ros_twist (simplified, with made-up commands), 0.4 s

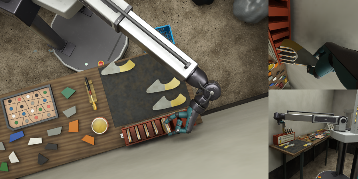R 737 -376 1097, -74 -58 -33, 66 -71 -23, 12, tips 18 31 121, 14 83 123, 7 33 70, -8 29 64, -17 31 57. Base. Camera 588 -385 2144, -4 8 -100, 90 44 0

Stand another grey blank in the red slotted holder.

twist: {linear: {x: 0.002, y: 0.003, z: -0.029}, angular: {x: -0.06, y: 0.02, z: 0.00}}
gripper: {position: 0.000}
thumb: {thumb_x: 0.000, thumb_y: 0.000, thumb_z: 0.000}
index: {index_x: 0.000, index_y: 0.000, index_z: 0.000}
middle: {middle_x: 0.000, middle_y: 0.000, middle_z: 0.000}
ring: {ring_x: 0.000, ring_y: 0.000, ring_z: 0.000}
little: {little_x: 0.000, little_y: 0.000, little_z: 0.000}
cmd_vel: {linear: {x: 0.000, y: 0.000}, angular: {z: 0.000}}
